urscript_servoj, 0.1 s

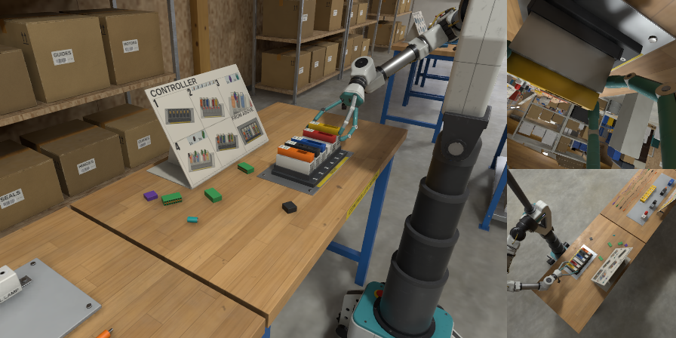R joints 56 74 -98 110 -44 40 -9, 353 -110 941, -6 81 -58, -100 -4 4, 87, tips 0 -107 195, 18 13 200, -17 13 200. Torso joints 459. Base. Camera -15 967 1398, 48 -74 -48, -83 -55 2
servoj([0.9824, 1.2879, -1.7088, 1.9217, -0.7621, 0.6963, -0.1519])
rq_move(128)
set_thumb([0.000, -0.107, 0.195])
set_index([0.018, 0.013, 0.200])
set_middle([-0.017, 0.013, 0.200])
set_torso([0.459])
set_base([0.000, 0.000, 0.0000])

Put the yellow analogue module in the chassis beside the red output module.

servoj([0.9696, 1.2791, -1.7094, 1.9091, -0.7574, 0.6899, -0.1689])
rq_move(149)
set_thumb([0.000, -0.077, 0.204])
set_index([0.012, -0.008, 0.194])
set_middle([-0.011, -0.009, 0.194])
